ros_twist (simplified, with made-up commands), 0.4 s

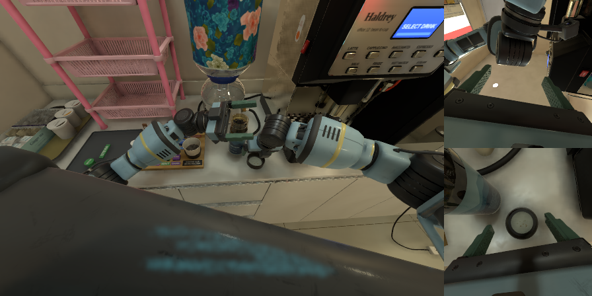R 496 -22 70, 37 12 -92, 31 -95 0, 100. L 428 26 279, 0 -97 25, 95 7 29, 100. Base. Head 15 49. Camera 83 20 541, 64 17 -75, 25 -97 0

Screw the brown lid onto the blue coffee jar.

right_twist: {linear: {x: 0.000, y: -0.010, z: -0.076}, angular: {x: 0.00, y: 0.00, z: 0.00}}
right_gripper: {position: 0.086}
left_twist: {linear: {x: 0.000, y: 0.000, z: 0.000}, angular: {x: 0.00, y: 0.00, z: 0.00}}
left_gripper: {position: 0.100}
cmd_vel: {linear: {x: 0.000, y: 0.000}, angular: {z: 0.000}}
head: {pan: 0.00, tilt: 0.00}
